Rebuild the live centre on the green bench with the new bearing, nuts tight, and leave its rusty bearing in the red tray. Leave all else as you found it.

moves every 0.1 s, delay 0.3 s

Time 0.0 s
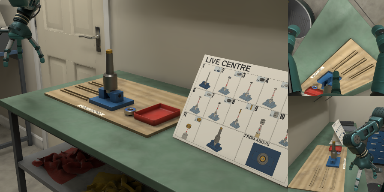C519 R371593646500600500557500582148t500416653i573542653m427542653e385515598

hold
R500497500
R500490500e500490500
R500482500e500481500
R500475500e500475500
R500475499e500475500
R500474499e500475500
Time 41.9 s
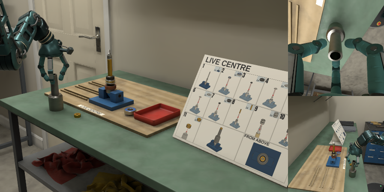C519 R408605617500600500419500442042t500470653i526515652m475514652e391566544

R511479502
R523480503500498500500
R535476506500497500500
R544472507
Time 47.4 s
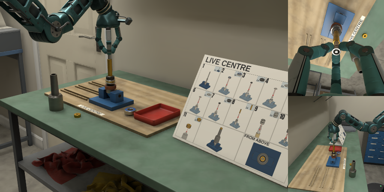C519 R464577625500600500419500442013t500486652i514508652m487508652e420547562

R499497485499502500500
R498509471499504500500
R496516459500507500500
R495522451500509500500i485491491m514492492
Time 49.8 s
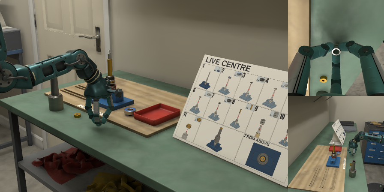C519 R458631566500600499412499453013t500486652i513508652m487508652e395573513

R501508501501499499500
R500504500
R499502500500500500500
R500500500
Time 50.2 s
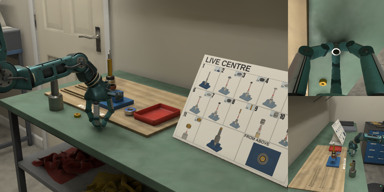C519 R459635567500600500412500453013t500486652i513508652m487508652e395573514

R500500500
Rt500509496i490494495m510494495
Rt500503498i496498498m503498498
Rt500499500i501500500m499500500
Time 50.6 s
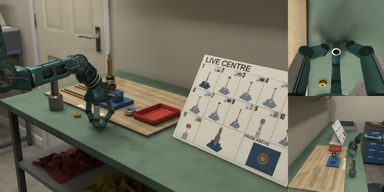C519 R459635567500600500412500453013t500486652i513508652m487508652e395573514

Rt500499500
Rt500498500i501501500m499501500
Rt500498500i502501500m498501500
Rt500493500i505503500m495503500
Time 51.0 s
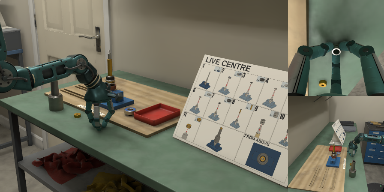C519 R459635566500600500412500453018t500484653i515509653m485509652e395573513

Rt500492500i507504500m493504500
Rt500492500i505503500m495503500
hold
R500499500t500499500
R500494500
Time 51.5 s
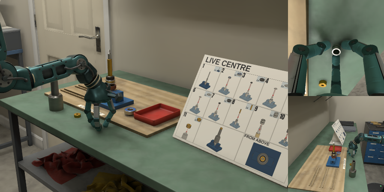C519 R459635566500600500412500453031t500476653i521512652m479512652e395573513

R500488500
R500484502500499500500
R501482504
R502476512
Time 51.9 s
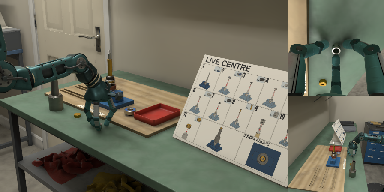C519 R459632566500600500412500453033t500475653i522512652m479512652e395573513

R503468520500501500500
R504460528500503500500
R505455534500505500500
R505452536500505500500
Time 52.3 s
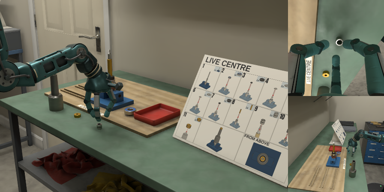C519 R459620572501600500412500453033t500475653i522512652m479512652e397573516

R504451536500504500500
R503450535500503500500
R503450535500502500500
R503450536
